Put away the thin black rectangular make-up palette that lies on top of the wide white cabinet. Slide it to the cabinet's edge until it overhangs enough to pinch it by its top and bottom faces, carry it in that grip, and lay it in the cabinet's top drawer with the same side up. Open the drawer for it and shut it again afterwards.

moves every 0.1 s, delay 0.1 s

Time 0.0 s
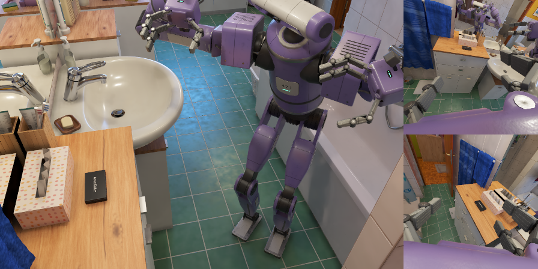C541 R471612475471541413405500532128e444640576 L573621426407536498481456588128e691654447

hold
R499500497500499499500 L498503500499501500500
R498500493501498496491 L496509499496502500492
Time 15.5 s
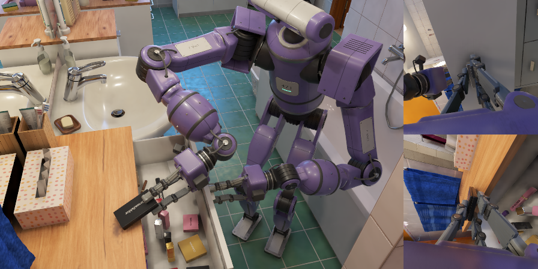C541 R462682399420528446523596516017e457632488 L505712427403504478504600501010e642729468

R502488501
R501492500
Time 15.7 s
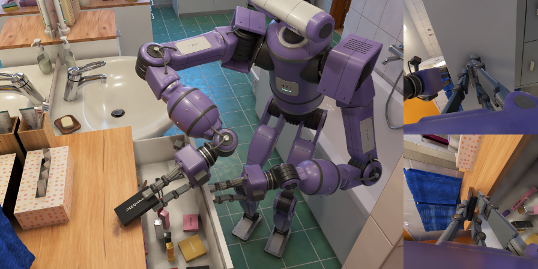C541 R463680399421528446523596516017e457631488 L505712427403504478504600501010e642729468

R500497500
R500500500500500501500
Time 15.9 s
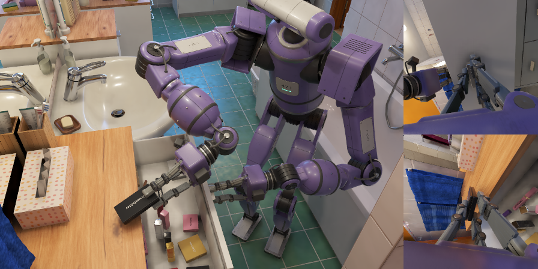C541 R463678399420528446523596516017e457631488 L505712427403504478504600501010e642729468

hold
hold
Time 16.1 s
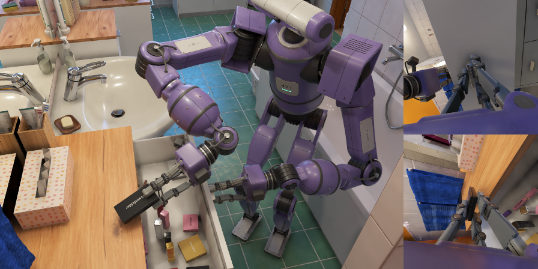C541 R463679399420528446523596516017e457631488 L505712427403504478504600501010e642729468

hold
hold
R501498502501498499500e498493504
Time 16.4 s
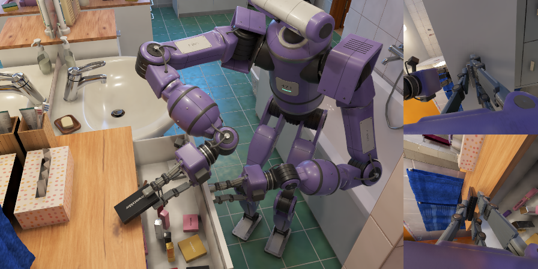C541 R463679399420528446523596516017e457631488 L505712427403504478504600501010e642729468

R501497505503496497500
R502494509506492495500
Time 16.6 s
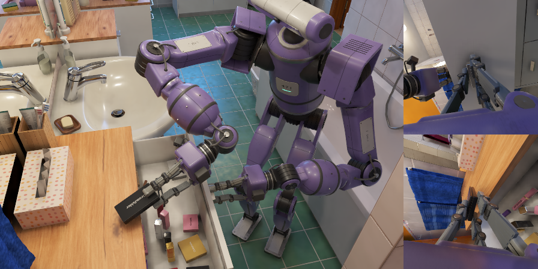C541 R463678400422529445523596517017e457629489 L505712427403504478504600501010e642729468

R503492512508489493500
R504491514509487492500
